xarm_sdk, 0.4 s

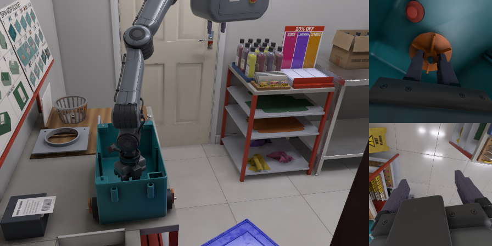R 502 -329 343, 0 0 -100, 0 -100 0, 94. L -319 603 51, 1 0 -100, 20 -98 0, 30. Base. Camera -1148 916 795, 74 -47 -48, -51 -86 4
right.set_servo_cartesian([501.6, -328.7, 343.0, 180.0, 0.0, -0.1])
right.set_gripper_position(850)
left.set_servo_cartesian([-319.4, 602.6, 51.2, -179.9, -0.6, 11.5])
left.set_gripper_position(275)
base.move(0.0, 0.0, 0.0)

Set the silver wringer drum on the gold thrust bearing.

left.set_servo_cartesian([-319.4, 602.6, 64.2, -179.8, -0.6, 11.5])
left.set_gripper_position(351)
base.move(-0.1, 0.3, 0.0)
